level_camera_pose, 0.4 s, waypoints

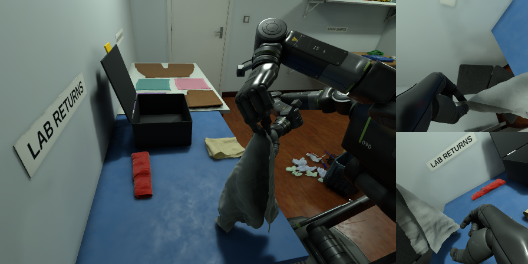R 242 416 535, -19 38 -91, -98 0 20, 27, tips 15 18 125, 15 76 125, 6 44 74, -10 41 66, -22 39 59. L 153 223 371, 37 75 -54, 83 0 56, 0, tips 14 -42 124, 17 -54 125, 6 -45 63, -10 -43 56, -22 -41 51. Base. Camera 577, 3 53 84, 100 -5 0
R560604384481538409402500520027t500500500i500500500m500500500r500500500l500500500 L538556343537575446583500556000t500500500i500500500m500500500r500500500l500500500 B500500500

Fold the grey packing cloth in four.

Lt503485494i503516494
